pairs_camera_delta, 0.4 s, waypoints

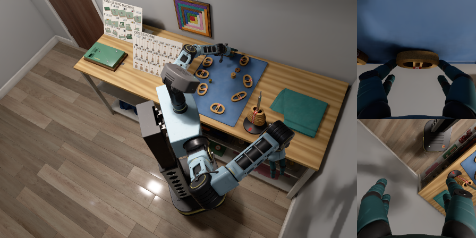R 364 158 1029, 16 50 85, -25 -81 52, 112, tips 19 -66 131, 19 66 131, -19 66 131, -19 -66 131. L 380 -513 1952, 48 -18 86, -84 -38 39, 77, tips 18 48 131, 19 -44 131, -19 -55 132, -19 54 131. Base. Camera 1504, -16 -50 -85

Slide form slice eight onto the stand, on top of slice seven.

R: position x=-1 y=+0 z=+0 rotation rx=+0.1 ry=+0.0 rz=+0.0 | L: position x=-31 y=+4 z=-110 rotation rx=+3.9 ry=+12.1 rz=+20.8 grip=-15 thumb thumb_x=+0 thumb_y=-11 thumb_z=+1 index index_x=+0 index_y=+17 index_z=-1 middle middle_x=+0 middle_y=+0 middle_z=-1 ring ring_x=+0 ring_y=+0 ring_z=+0 | base forward=+0 left=+0 turn_left=+0.0
